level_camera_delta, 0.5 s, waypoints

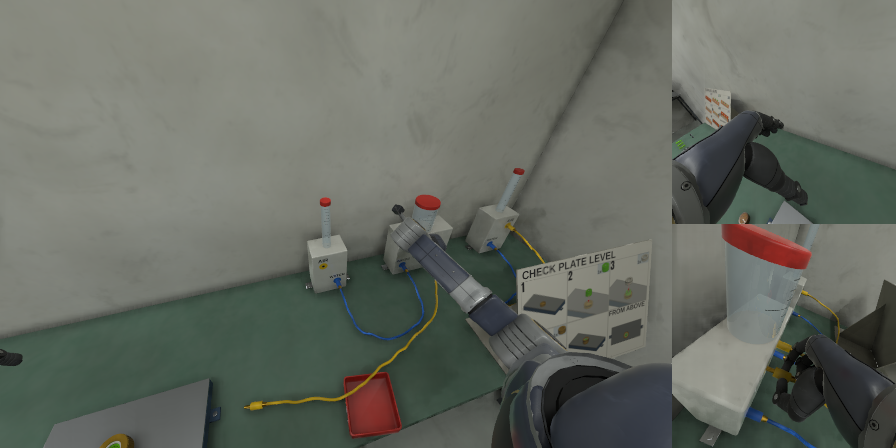R 283 551 562, 1 94 34, 95 -11 28, 3, tips 18 34 106, 19 57 108, 7 45 62, -10 43 55, -22 42 51. L -522 351 177, -2 87 49, 90 23 -37, 96, tips 15 12 123, 21 -106 124, 4 -106 125, -13 -107 122, -28 -104 102. Base. Camera 664, 0 61 80, 100 0 0

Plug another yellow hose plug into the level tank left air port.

R498500507500500500497t501511495i501489494m500500500r500499501l500500500 L500500500t500500500i500500500m500500500 B500500500
